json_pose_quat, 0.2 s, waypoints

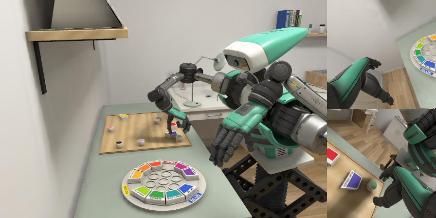R 367 -195 69, 0 -1 -100, -100 -7 0, 56, tips 15 11 125, 23 82 125, 7 82 125, -10 40 66, -21 39 59. L 336 391 254, 0 -1 -100, -96 -29 0, 96, tips 15 12 123, 21 -106 124, 4 -106 125, -13 -107 122, -28 -104 102. Base. Camera 585 949 570, -12 -94 -32, -99 14 -2
{"right": {"position": [0.367, -0.195, 0.069], "rotation": [0.001, 0.732, -0.681, 0.004], "gripper": 0.056, "thumb": [0.015, 0.011, 0.125], "index": [0.023, 0.082, 0.125], "middle": [0.007, 0.082, 0.125], "ring": [-0.010, 0.040, 0.066], "little": [-0.021, 0.039, 0.059]}, "left": {"position": [0.336, 0.391, 0.254], "rotation": [0.002, 0.803, -0.596, 0.002], "gripper": 0.096, "thumb": [0.015, 0.012, 0.123], "index": [0.021, -0.106, 0.124], "middle": [0.004, -0.106, 0.125], "ring": [-0.013, -0.107, 0.122], "little": [-0.028, -0.104, 0.102]}, "base": [0.000, 0.000, 0.000]}

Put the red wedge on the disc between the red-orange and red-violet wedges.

{"right": {"position": [0.366, -0.199, 0.067], "rotation": [-0.001, 0.732, -0.681, 0.002], "gripper": 0.057, "index": [0.023, 0.081, 0.125], "little": [-0.021, 0.039, 0.060]}, "left": {"position": [0.336, 0.386, 0.255], "rotation": [0.000, 0.803, -0.596, 0.001]}, "base": [-0.001, -0.032, 0.000]}
